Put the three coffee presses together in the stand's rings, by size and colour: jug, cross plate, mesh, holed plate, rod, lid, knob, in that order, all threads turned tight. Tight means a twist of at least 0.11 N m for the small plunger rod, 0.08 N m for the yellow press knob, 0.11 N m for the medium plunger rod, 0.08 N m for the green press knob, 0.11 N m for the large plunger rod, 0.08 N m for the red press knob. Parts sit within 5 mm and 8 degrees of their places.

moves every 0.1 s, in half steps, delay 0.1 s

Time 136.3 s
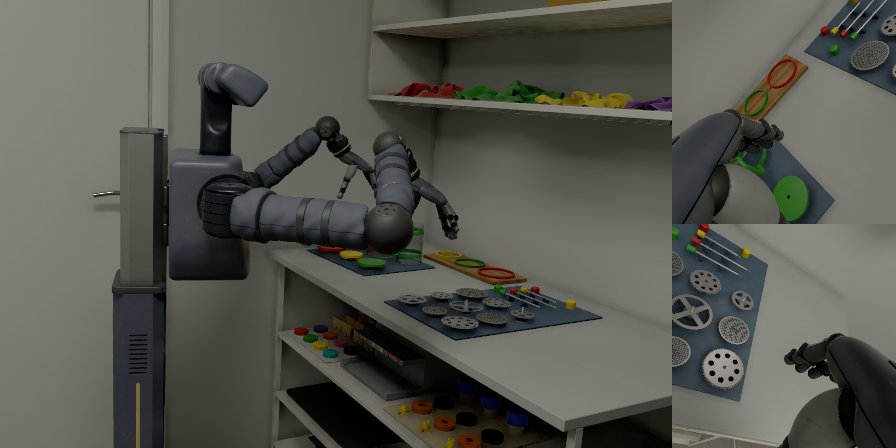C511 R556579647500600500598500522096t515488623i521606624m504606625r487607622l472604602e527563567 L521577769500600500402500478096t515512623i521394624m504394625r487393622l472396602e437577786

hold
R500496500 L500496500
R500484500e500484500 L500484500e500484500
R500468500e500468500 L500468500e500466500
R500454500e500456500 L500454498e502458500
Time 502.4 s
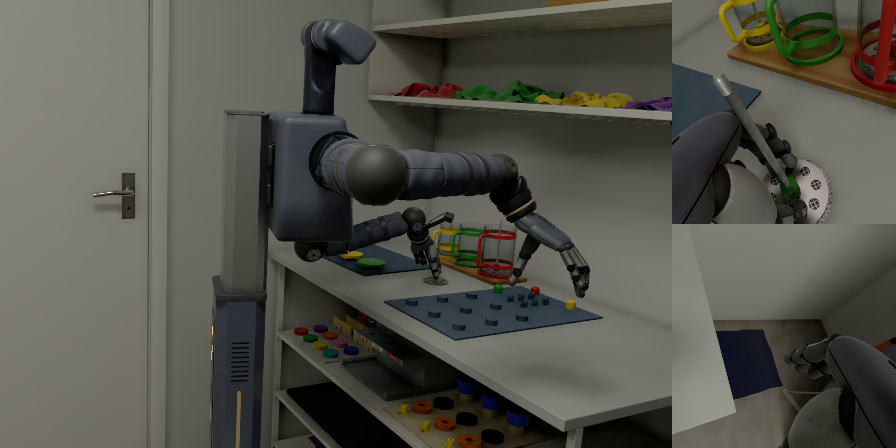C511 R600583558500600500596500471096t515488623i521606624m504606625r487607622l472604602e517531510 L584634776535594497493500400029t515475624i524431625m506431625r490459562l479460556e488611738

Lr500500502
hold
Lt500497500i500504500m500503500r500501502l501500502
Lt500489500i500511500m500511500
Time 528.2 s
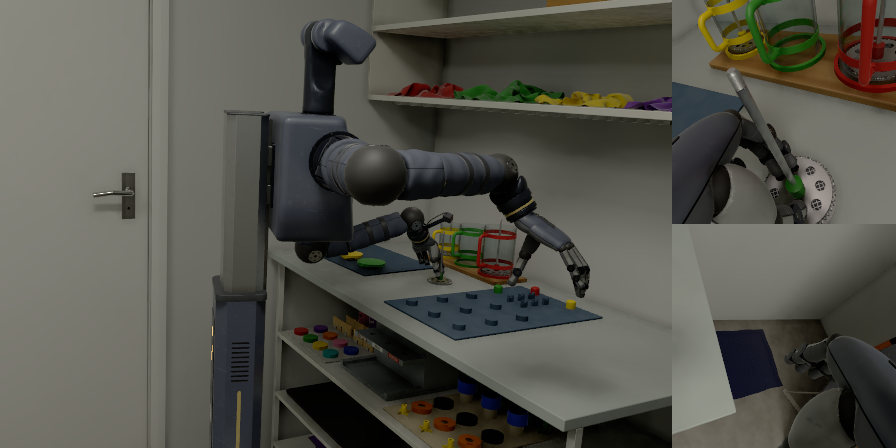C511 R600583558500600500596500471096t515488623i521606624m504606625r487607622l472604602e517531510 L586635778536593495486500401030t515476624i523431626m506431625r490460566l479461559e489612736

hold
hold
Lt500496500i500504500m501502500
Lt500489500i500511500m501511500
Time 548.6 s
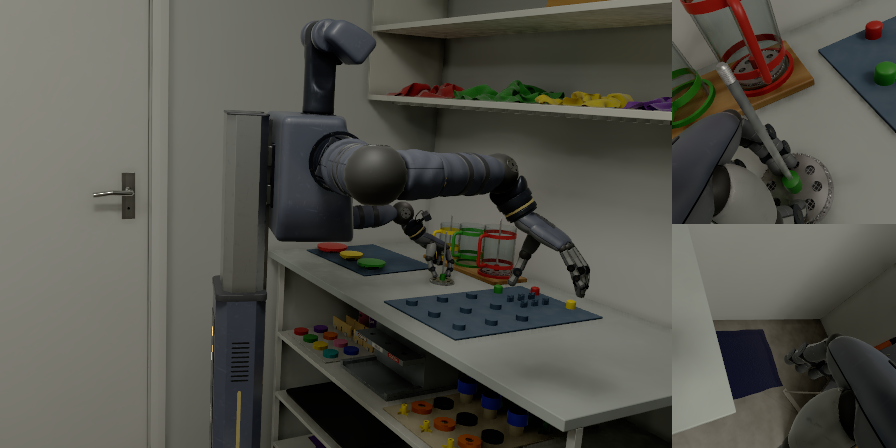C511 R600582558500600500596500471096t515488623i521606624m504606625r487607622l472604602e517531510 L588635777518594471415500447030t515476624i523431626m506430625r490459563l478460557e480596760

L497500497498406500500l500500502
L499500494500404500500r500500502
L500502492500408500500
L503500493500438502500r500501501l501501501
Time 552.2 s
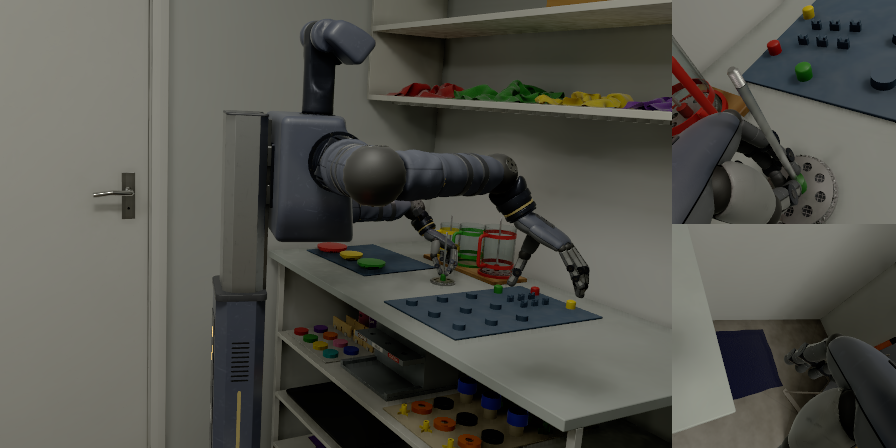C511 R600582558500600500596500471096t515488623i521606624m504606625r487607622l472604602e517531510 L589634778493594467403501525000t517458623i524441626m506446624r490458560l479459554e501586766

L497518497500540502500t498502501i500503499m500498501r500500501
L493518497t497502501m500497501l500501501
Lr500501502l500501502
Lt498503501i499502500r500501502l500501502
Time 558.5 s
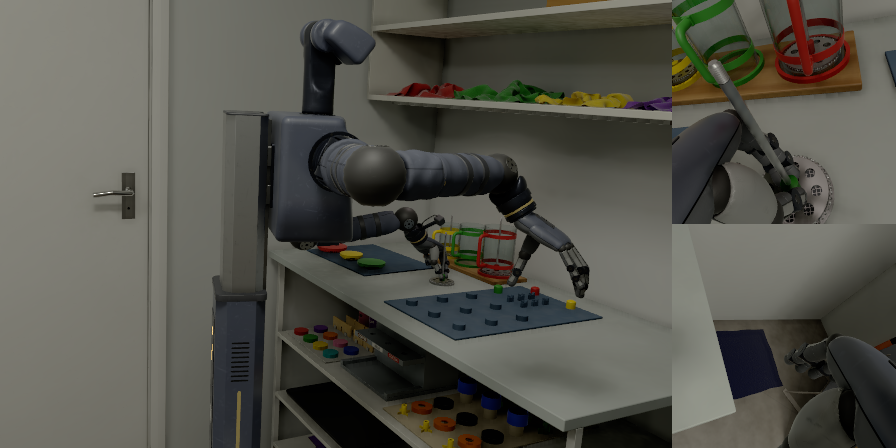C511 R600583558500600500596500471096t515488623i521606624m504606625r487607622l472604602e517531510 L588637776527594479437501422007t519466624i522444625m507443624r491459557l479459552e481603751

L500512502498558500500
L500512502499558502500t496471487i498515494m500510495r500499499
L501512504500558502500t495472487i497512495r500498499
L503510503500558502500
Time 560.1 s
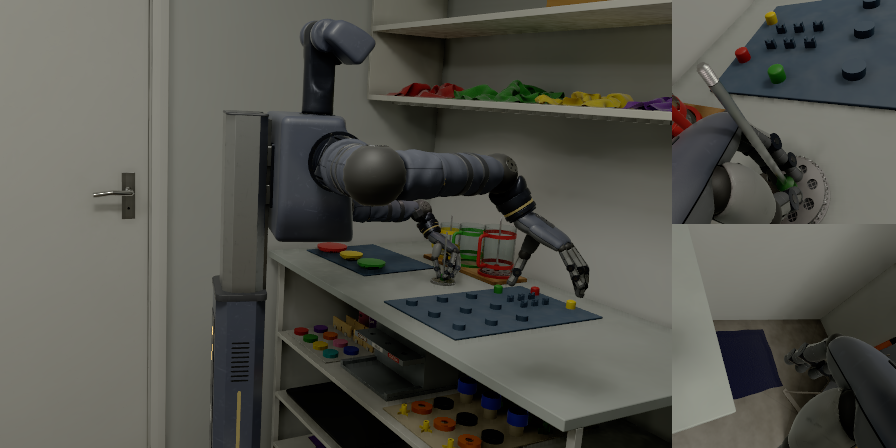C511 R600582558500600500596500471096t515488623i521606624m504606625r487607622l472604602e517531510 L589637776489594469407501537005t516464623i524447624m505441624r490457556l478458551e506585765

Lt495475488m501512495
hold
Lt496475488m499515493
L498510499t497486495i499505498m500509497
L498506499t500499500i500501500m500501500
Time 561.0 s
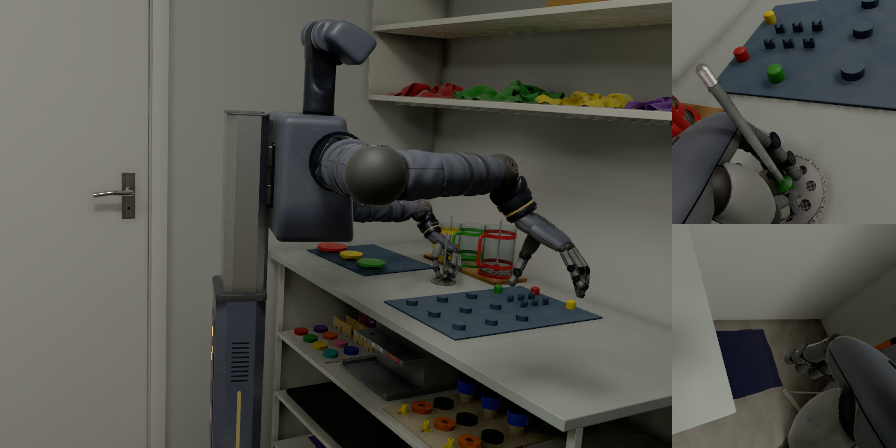C511 R600583558500600500596500471096t515488623i521606624m504606625r487607622l472604602e517532510 L589637776488594468407500538010t514466623i524445624m506437624r490457556l478458551e506585765

L500496502500480500500t500509501i500487501m500491501r500502503l500502503
L499498504500442502500t501508501m500495501r500502507l501502506
L495500503500414500500m500499501r500500505l500500504e398530502
L496496499500408498500i500498500r500501503l500500502e410550474
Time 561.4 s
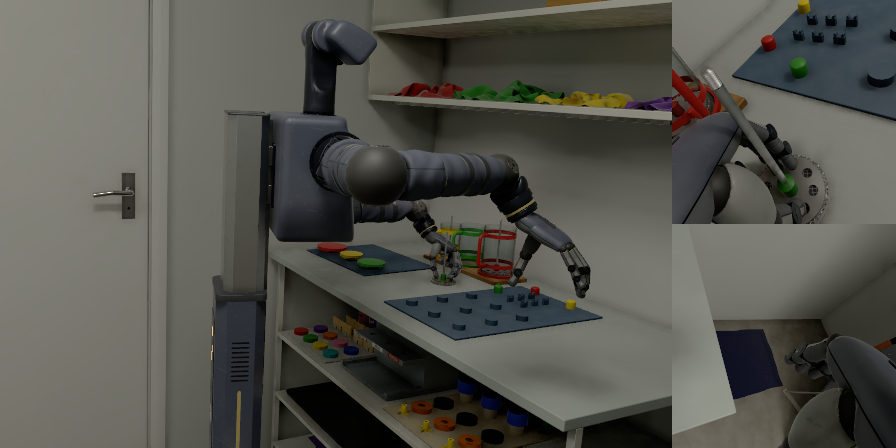C511 R600583558500600500596500471096t515488623i521606624m504606625r487607622l472604602e517532510 L589636776496594467400499510029t514474624i524432625m506429625r490459561l478460555e498587766

L498496499498408499500r500500502l500500502e437560451
L500500500498408500500i500499500r500500502
L502500500500414500500r500500502e480552443
L500498502500446498500r500500502l501500501
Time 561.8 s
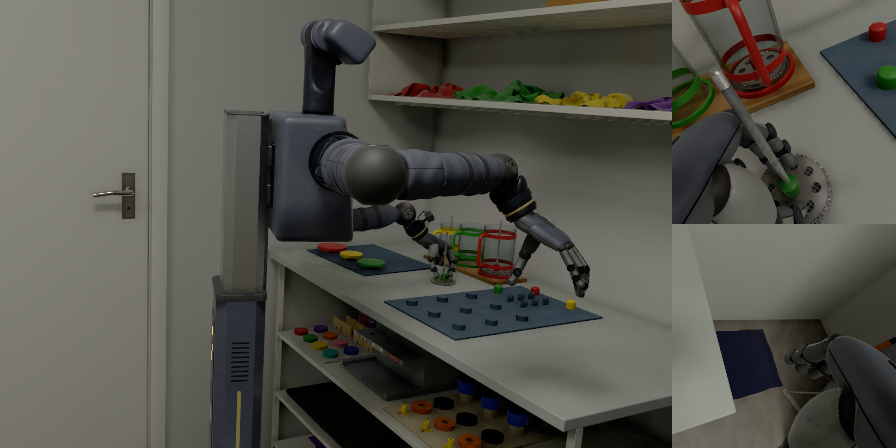C511 R600582558500600500596500471096t515488623i521606624m504606625r487607622l472604602e517531510 L589636777519594472417500445030t515476624i524431625m506430625r490459564l478460558e483598758

L500500502500480500500
L500502500500496502500r500501501
Lr500501501l500501501
hold
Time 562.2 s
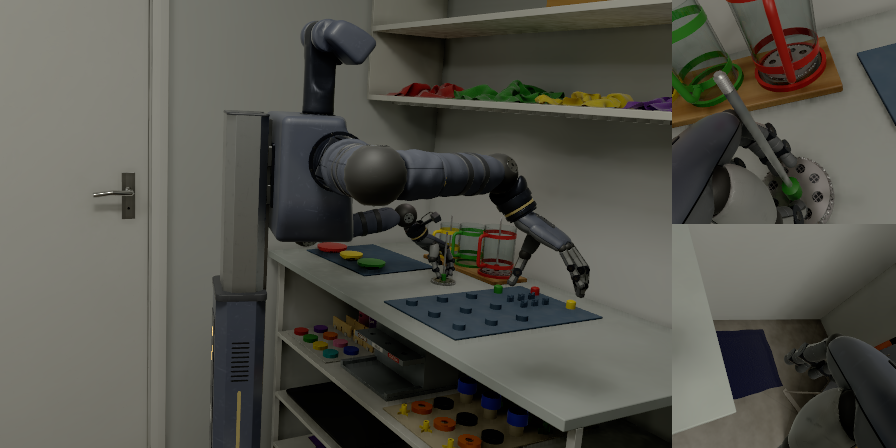C511 R600582558500600500596500471096t515488623i521606624m504606625r487607622l472604602e517531510 L590635777524594475427501432030t515476624i524431625m506431625r490459565l479460559e483602753

Lt500497501i500503501m500504500
Li500504501m500505500
Lt500496500i500505500m500505500
Lt500495500i500507500m500505500
Lt500495500i500507500m500505500
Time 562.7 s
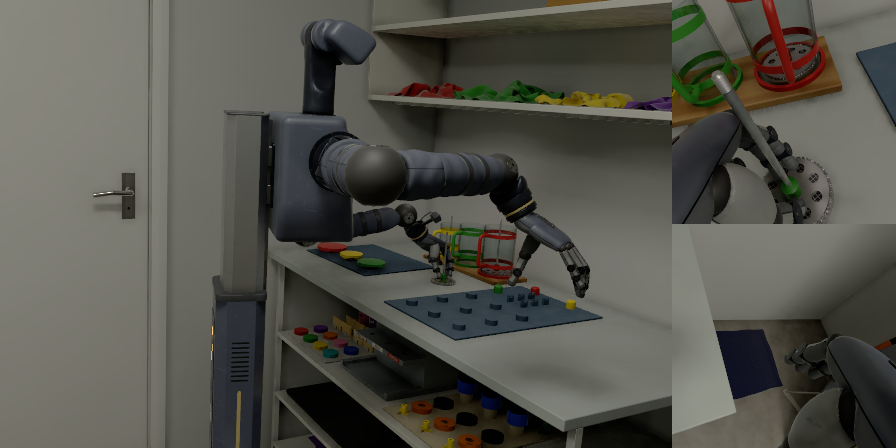C511 R600583558500600500596500471096t515488623i521606624m504606625r487607622l472604602e517532510 L590635777524594475427501432023t515473625i524434626m506435625r490460566l478461559e483603753

Lt500496500i500506500m500505500
Lt500495500i500506500m500505500
Lt500495500m500505500
Lt500494498i499504498m500503498
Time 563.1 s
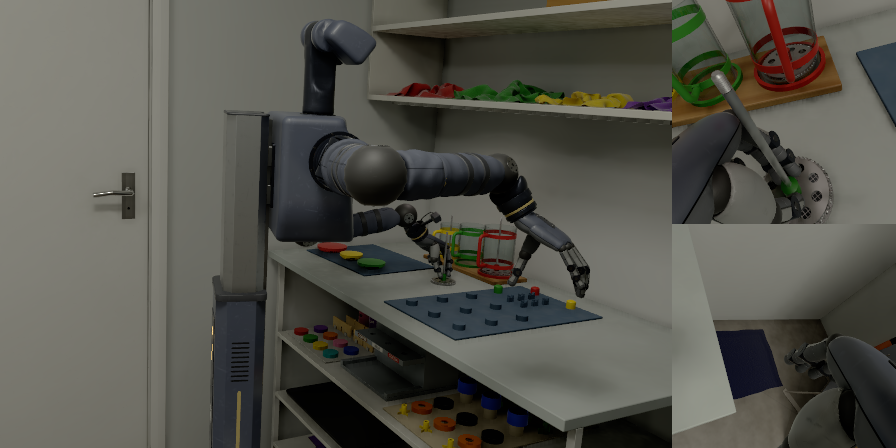C511 R600583558500600500596500471096t515488623i521606624m504606625r487607622l472604602e517532510 L590635777524594475427500432012t515468625i524442626m506441626r490460566l478461559e483603753

Lt502481493i498510496m500508496r500500498l501499498
L500502500t503471487i497514494m499513493r500500497
L500510500l501499497
L500516500500504500500t504472488i496514494m499514493r500500497
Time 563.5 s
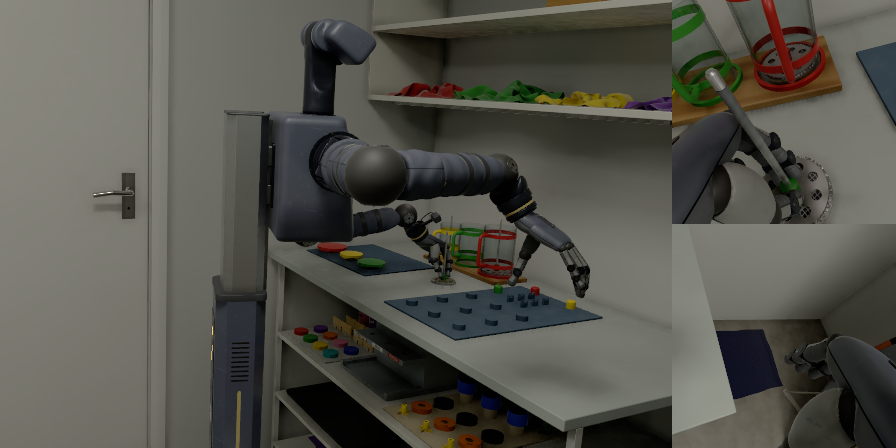C511 R600583558500600500596500471096t515488623i521606624m504606625r487607622l472604602e517532510 L590636777524594475427501432007t515465624i524444625m506442625r490460564l479460558e483603753

L500516502500524500500i496512494r500500497l500500498
L501516504499546502500t504473488r500500497l500500498
L503516503499556502500t503474489m500513494r500500497l500500498
L502514501500558502500
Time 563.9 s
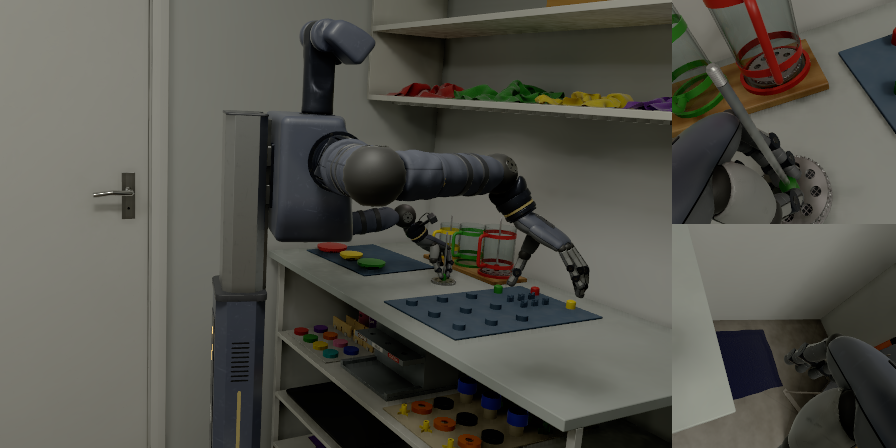C511 R600582558500600500596500471096t515488623i521606624m504606625r487607622l472604602e517531510 L590636777520594472416502446007t517465624i523444625m505443624r490460561l479460555e483599757

L502514501500558502500t499472487r500499497l500499498
L502512500499558502500
L502512500499558502500t495471486i498514494m500510495l500499498
L504512499500558502500r500499498l500499498
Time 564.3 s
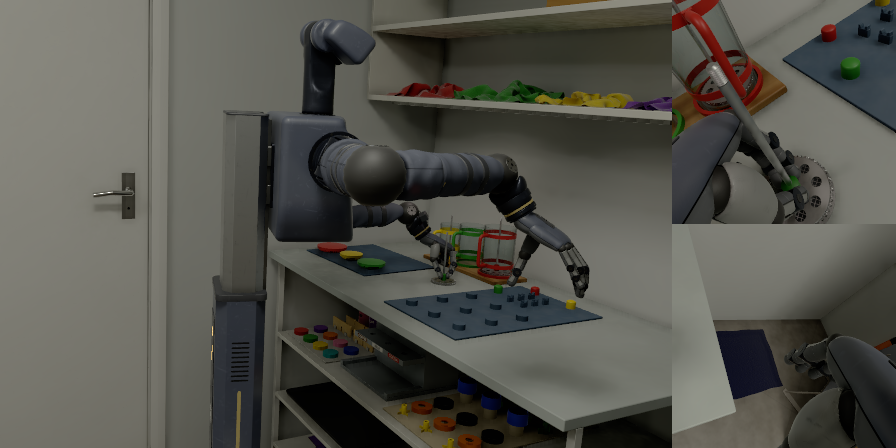C511 R600583558500600500596500471096t515488623i521606624m504606625r487607622l472604602e517531510 L590636777506594467401501485007t521466624i523444625m506444624r490459558l478459553e490592763

L504512499500560502500t494470486
L501510498499556502500m499511495r499499499
L500510498499536502500t494469485r499498499
L500510498
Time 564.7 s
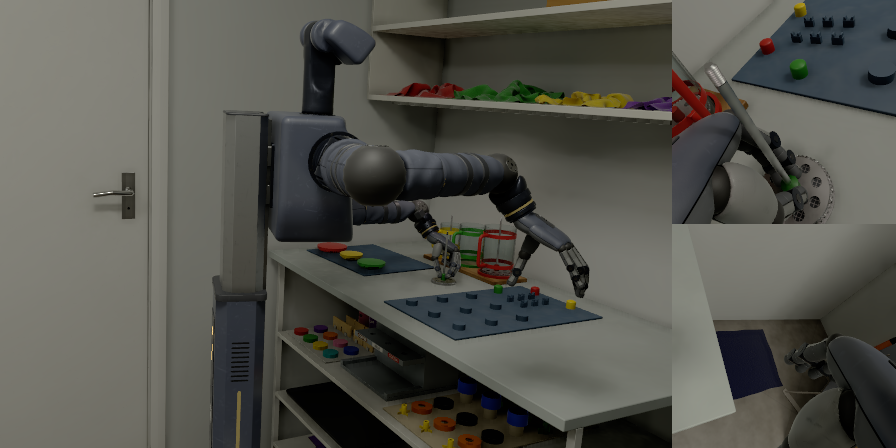C511 R600583558500600500596500471096t515488623i521606624m504606625r487607622l472604602e517531510 L591637778492594468404501527007t520466624i524444625m507443624r490458556l478458551e504587764

Lt494470486
hold
Lt497477491i497510496m499509496
L498508499t499492498i499503499m500503499
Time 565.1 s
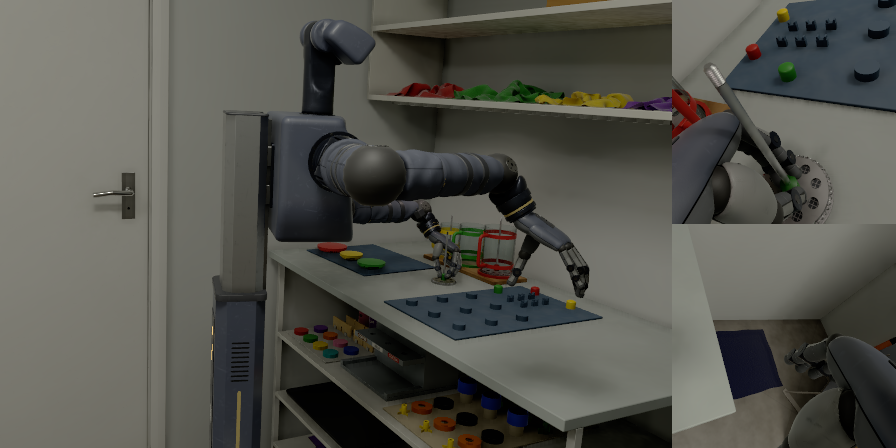C511 R600582558500600500596500471096t515488623i521606624m504606625r487607622l472604602e517531510 L591636777490594468405501532007t519465624i524445625m506443624r490457556l478458551e506586764

L498504500t501501500i500499500m500499500
L500502500t501502500i501498500m501498500
L500498500t500503500i500497500m500497500
L498496499t500504500i500496500m500496500
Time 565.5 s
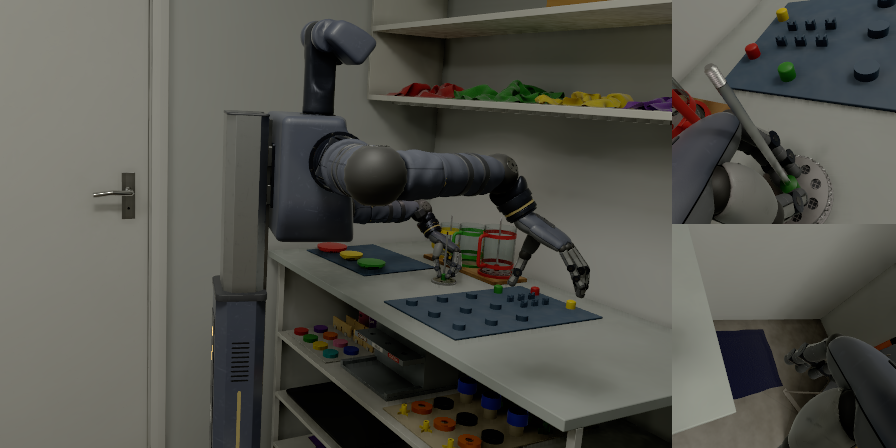C511 R600583558500600500596500471096t515488623i521606624m504606625r487607622l472604602e517532510 L591637777489594468405501533010t520467624i524443625m506442624r490457556l478458551e506586764

L498494500t498507500i500491500m500492501r500502504l500502504
L500488502496498501500t497505500r500501504l500501503
L501478504488496503500t496503500r500502507l501502506
L499462504479490507500r500500504l501500503
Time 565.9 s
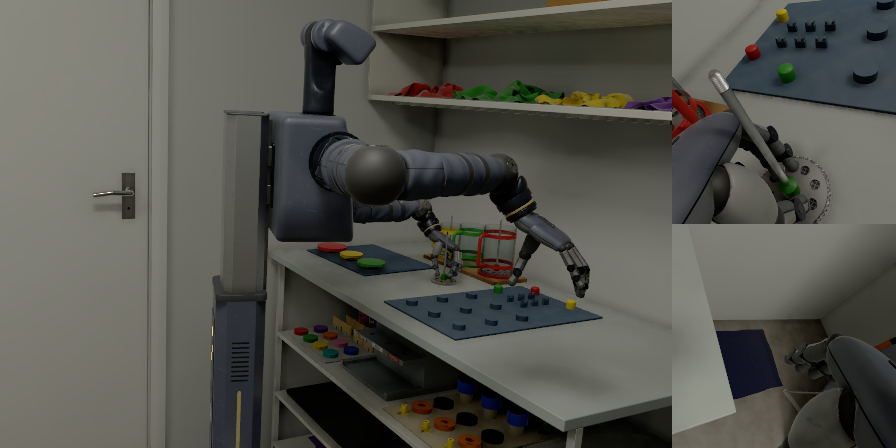C511 R600582558500600500596500471096t515488623i521606624m504606625r487607622l472604602e517532510 L590635777489594467405500532024t518473624i524435625m506434625r490458559l478460554e506586764

L499448506469482509500i500499500r500500504l500500503
L500434508463472509500m500499500r500500502l500500502
L497428507457464508500r500500502
L493428506456458504500
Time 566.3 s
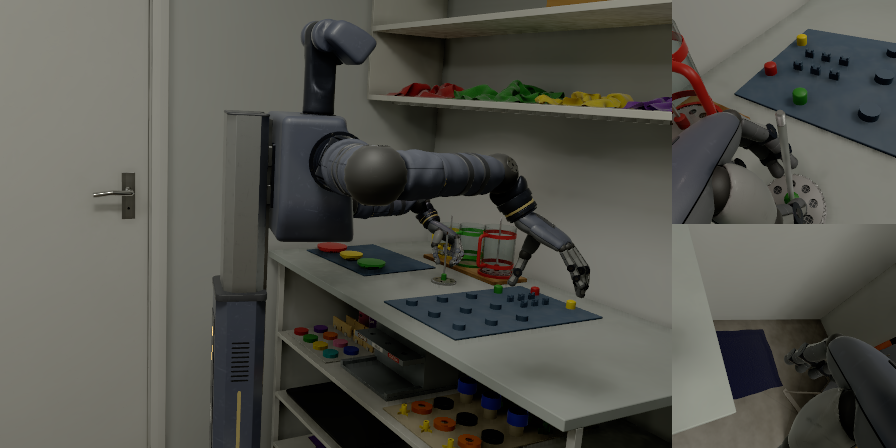C511 R600583558500600500596500471096t515488623i521606624m504606625r487607622l472604602e517532510 L590624778491584446402501519027t515474624i524433625m506433625r490459564l478460557e508583766

L491434506457454502500r500500501l501500501
L493442504463458499500r500501501
L494454501472466496500
L496476501485480497500r500501501l500501501
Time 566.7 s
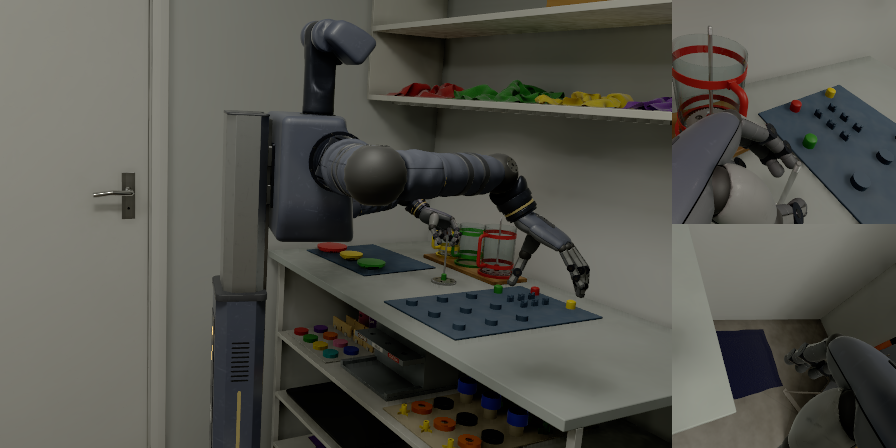C511 R600582558500600500596500471096t515488623i521606624m504606625r487607622l472604602e517532510 L590609778511563423401501486027t515474624i524433625m506432625r490459565l479460559e497587766

L498494500494494499500
hold
hold
L500500500
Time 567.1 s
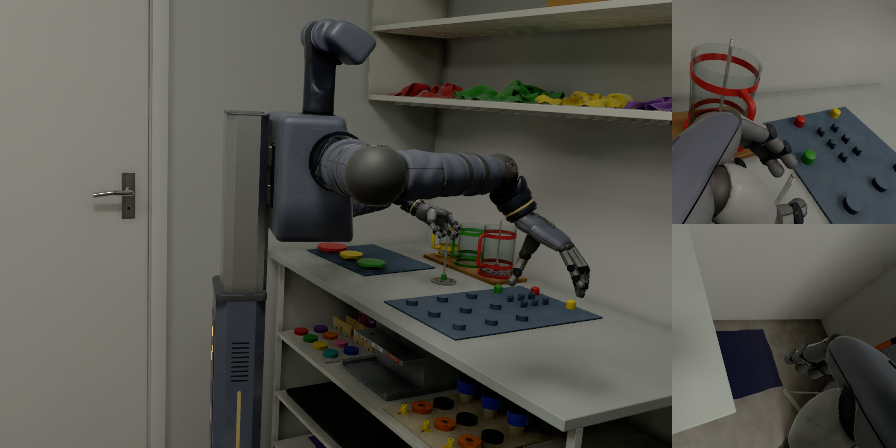C511 R600583558500600500596500471096t515488623i521606624m504606625r487607622l472604602e517532510 L590605778519557420403501478027t515474624i524433625m506432625r490460566l478461560e494589766

hold
L504500499
L506502501
hold
L502502500
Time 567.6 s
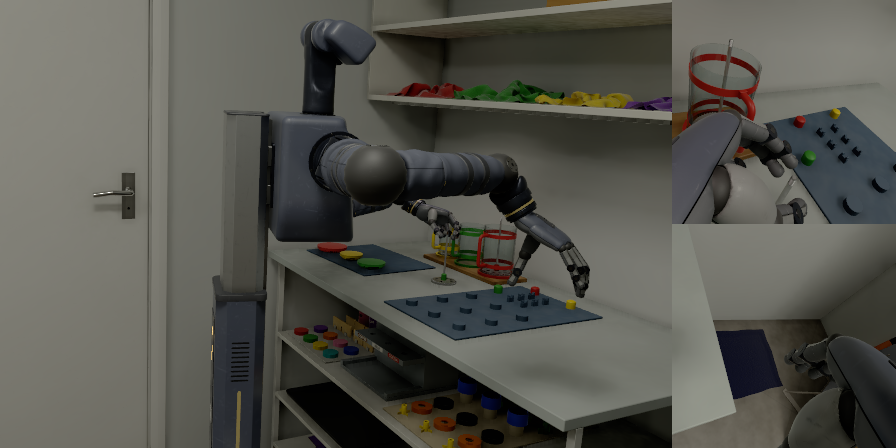C511 R600583558500600500596500471096t515488623i521606624m504606625r487607622l472604602e517532510 L590605778519557420403501478027t515474624i524433625m506432625r490460566l478461560e494588766

hold
hold
Lt500497500i499503500m500504500
Lt500496500
Li500503500m500504500
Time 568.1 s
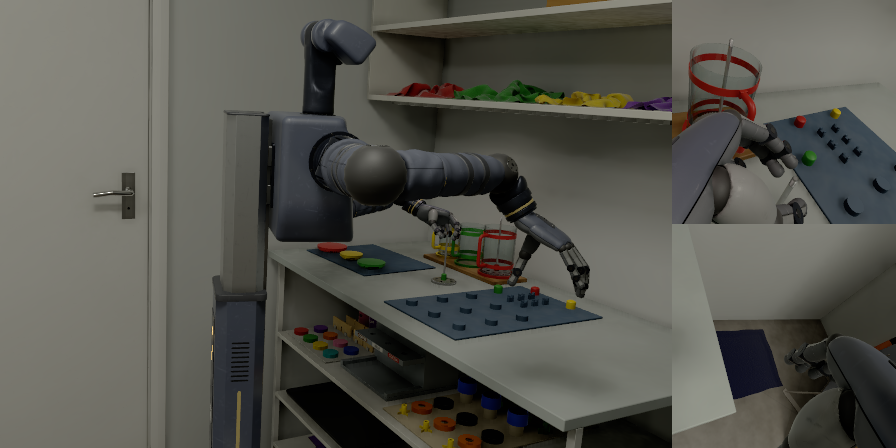C511 R600583558500600500596500471096t515488623i521606624m504606625r487607622l472604602e517532510 L591605778519557420403501478026t515474624i524433625m506433625r490460566l478461560e495588766

Lt500497500i500503500m500504500
Lt500497500i500503500m500504500
Lt499497500i500503500m500504500
Lt499497500i500504500m500504500
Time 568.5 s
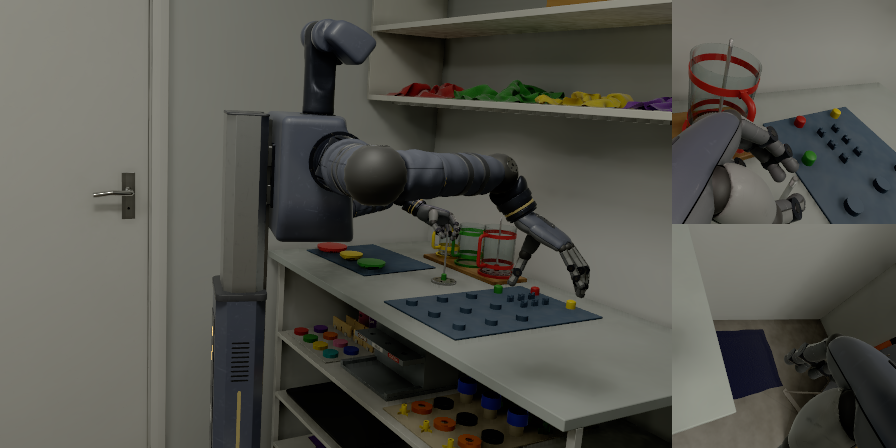C511 R600583558500600500596500471096t515488623i521606624m504606625r487607622l472604602e517532510 L591605778519557420402501478017t516469624i524437625m506438625r490460566l478461560e495588766

Lt500497500m500504500
Lt500497500i500504500m500504500
Lt500496500i500504500m500505500
Li500504500m500505500
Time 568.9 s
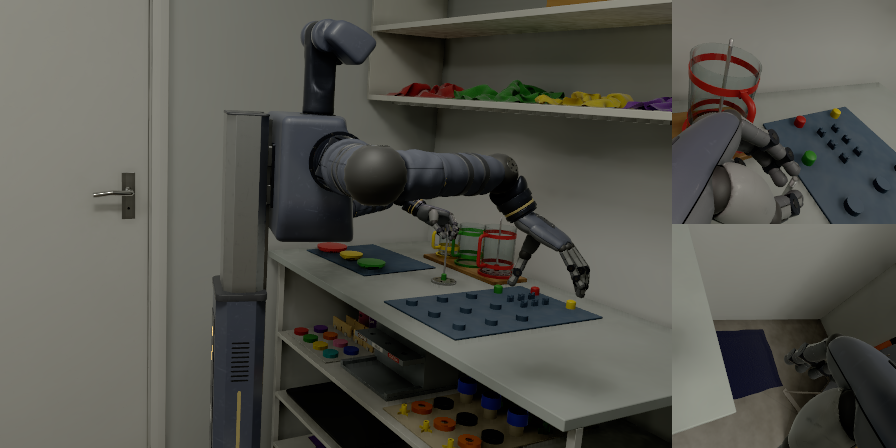C511 R600583558500600500596500471096t515488623i521606624m504606625r487607622l472604602e517532510 L591606778519557420402501478009t515466624i524441625m506443625r490460566l478461560e495588766

Lt500496500i500504500m500505500
Lt500501500i500504500m500501500
Li500504501m500499500
Lt500497499i499500500m500502499
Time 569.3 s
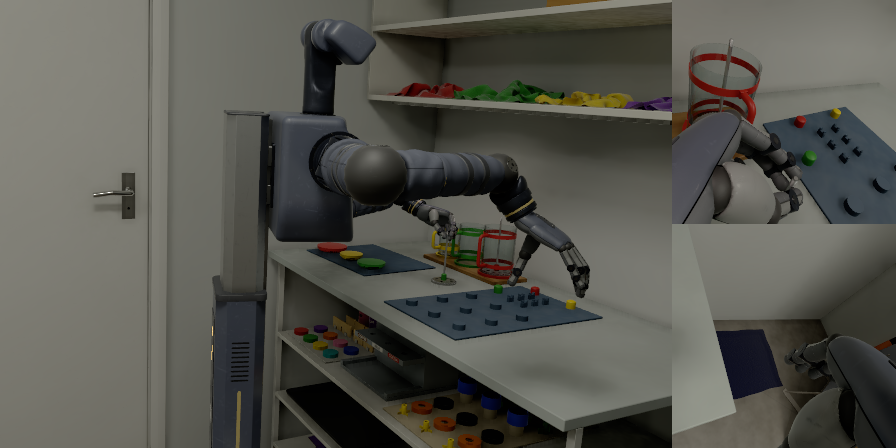C511 R600583558500600500596500471096t515488623i521606624m504606625r487607622l472604602e517531510 L591605778519557420403501478003t515464625i524446625m507447626r490460566l478461560e495588766

Lt501492498i499501499m500505498r500500498l501499498
Lt501489497i499502497m499506497r500500497
Lm499505498l501499497
Lt500491498i500501498m499505498r500500497l501500497
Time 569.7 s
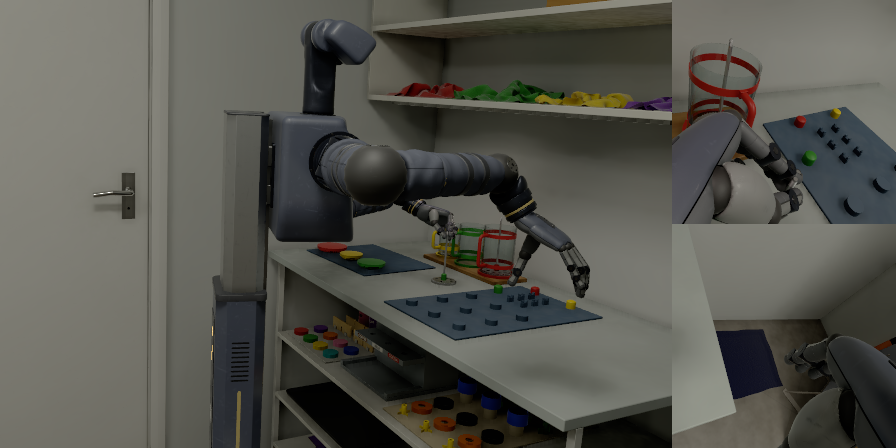C511 R600583558500600500596500471096t515488623i521606624m504606625r487607622l472604602e517532510 L591606778519557420402501478001t515464624i523448626m507447625r490460564l479461558e495588766

Lr500500497
Lm500506498r500500497l500500498
Lr500500497l500500498
hold
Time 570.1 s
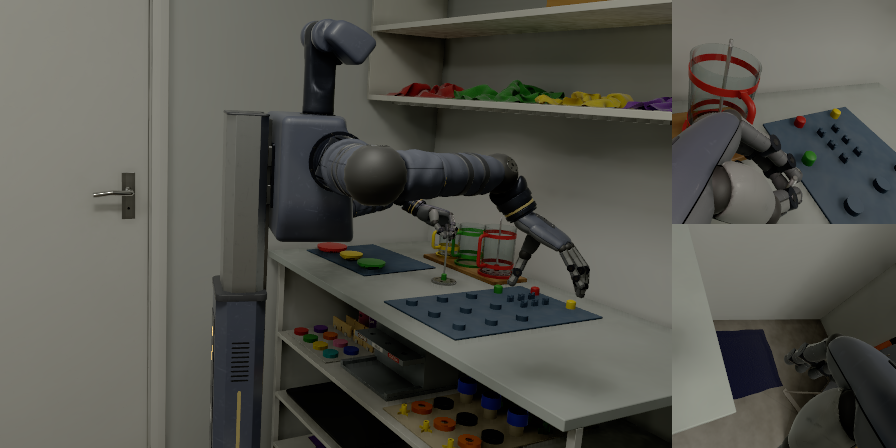C511 R600583558500600500596500471096t515488623i521606624m504606625r487607622l472604602e517531510 L591605778519557420402501478001t515463625i523447625m506447626r490460561l479460555e495588766

L500496500r500499498l500499498
L500476500
L501452504500496500500
L507438519498488499500t500491497m499506497r500499499l500499499
L513436536495480497500m499506497
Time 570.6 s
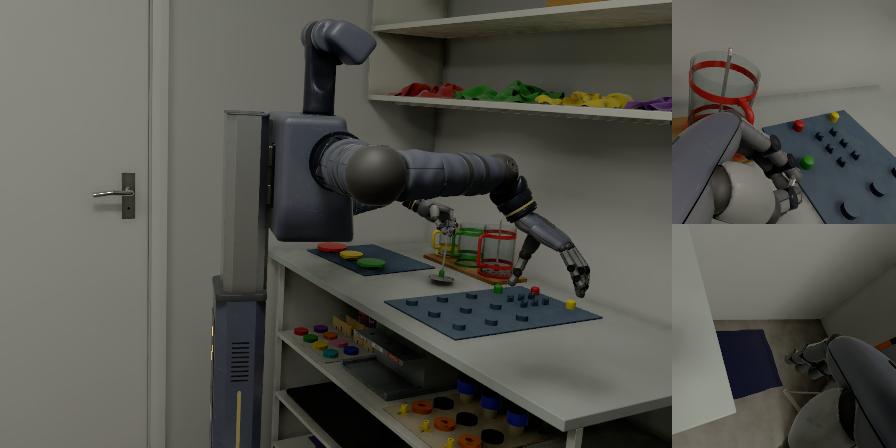C511 R600583558500600500596500471096t515488623i521606624m504606625r487607622l472604602e517532510 L591601779520557420403501477000t515463625i523447625m507448626r490459558l478459553e494587767

L519438545493474497500t500490497r500499498l500499499
L522442548493470497500
L520444549495470495500r500499499l500500499
L520442549495470495500
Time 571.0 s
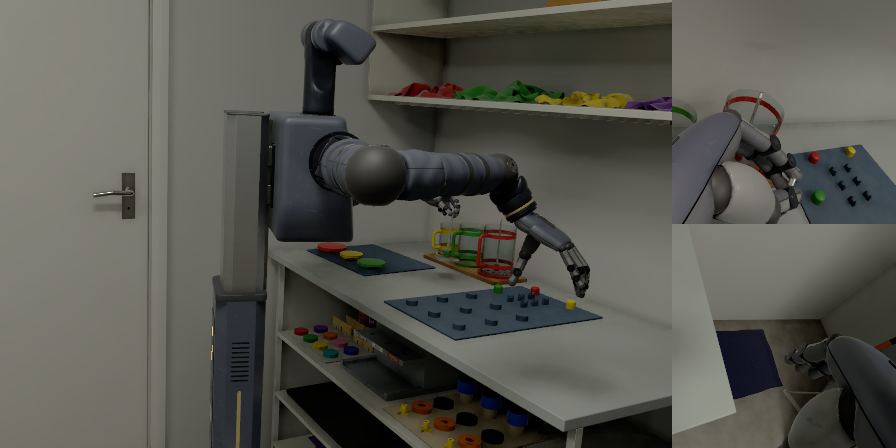C511 R600583558500600500596500471096t515488623i521606624m504606625r487607622l472604602e517532510 L595587788535554423409501459000t515462624i523447625m506448626r490458557l478458552e494583769

L519442547493470497500
L521442546493470497500
L521442546493470496500
L522444548495470495500
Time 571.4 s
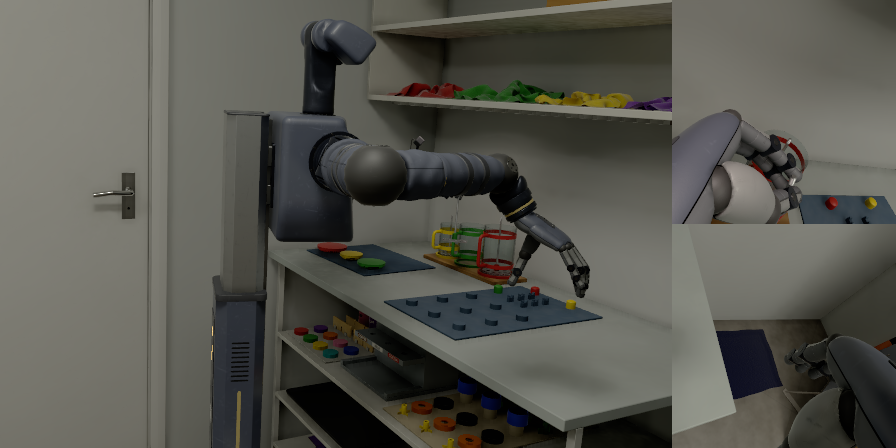C511 R600583558500600500596500471096t515488623i521606624m504606625r487607622l472604602e517532510 L600574799553549431420501440000t515462625i523447625m506448626r490458556l478458551e495579772

L522446548495468495500m500507496r499499499
L522452550495466495500
L526472556495464495500
L528492559494462493500
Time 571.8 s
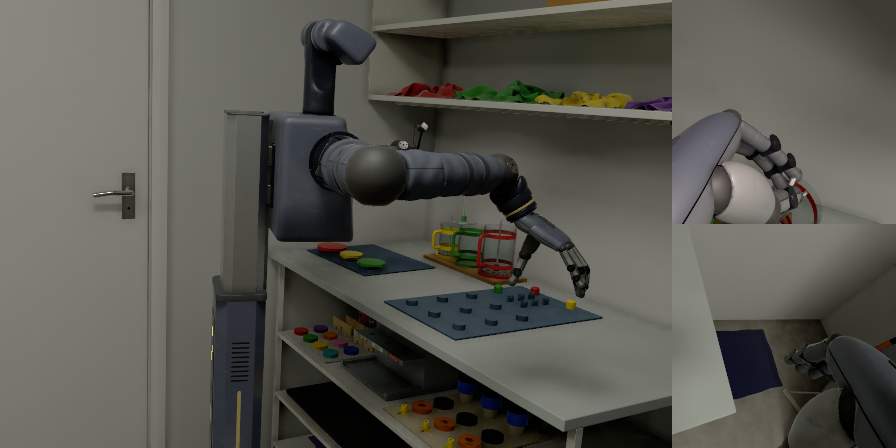C511 R600583558500600500596500471096t515488623i521606624m504606625r487607622l472604602e517532510 L605563810570544443437501423000t515462625i523447625m507448625r490457556l478458551e498575774

L531504561494462491500
L528508557496462491500
L523512546497468495500
L516512533499478496500
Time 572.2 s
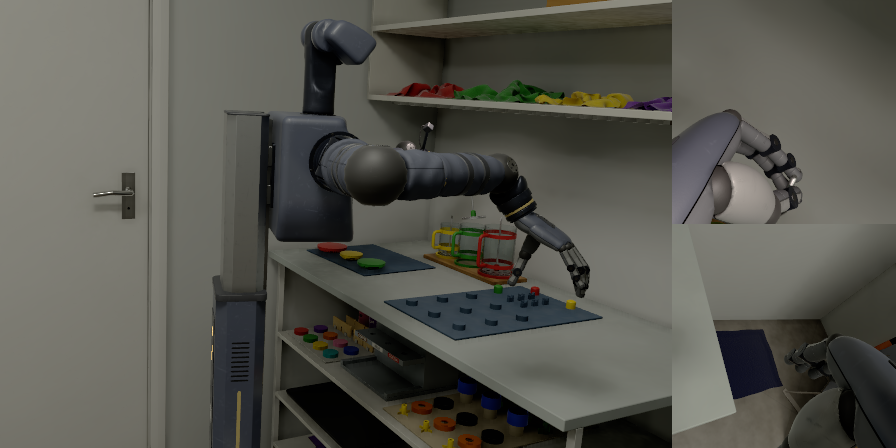C511 R600583558500600500596500471096t515488623i521606624m504606625r487607622l472604602e517531510 L612562824585538464461500408000t515463625i523447625m507448625r490457556l478458551e502575773

L508508517499488496500
hold
L500498500500498500500
hold
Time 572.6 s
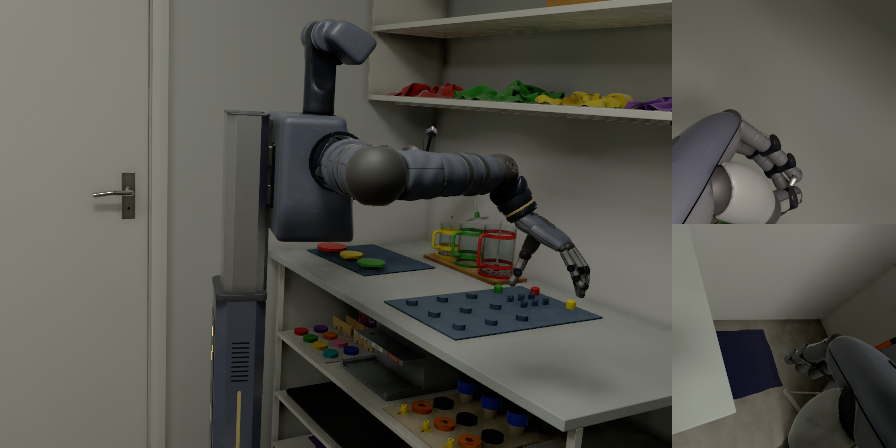C511 R600583558500600500596500471096t515488623i521606624m504606625r487607622l472604602e517532510 L614564829589535472470500404000t515463625i523447625m507448625r490457556l478458551e505576771

hold
L498500511
L497502521
L498506517
